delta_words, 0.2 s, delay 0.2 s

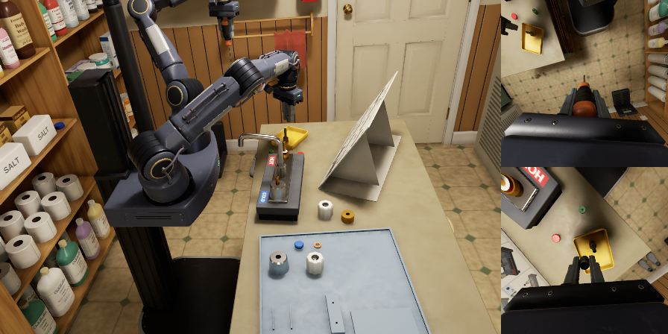R 72 741 1383, -1 100 0, -65 0 76, 17. L -140 486 1643, 0 100 -1, -90 1 43, 29. Base. Camera 867, -6 57 82, 100 10 0

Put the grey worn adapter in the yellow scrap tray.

R right 9 down 66 away 45 ccw 7 close 17 L right 0 tipaway 0 close 29 B500500500
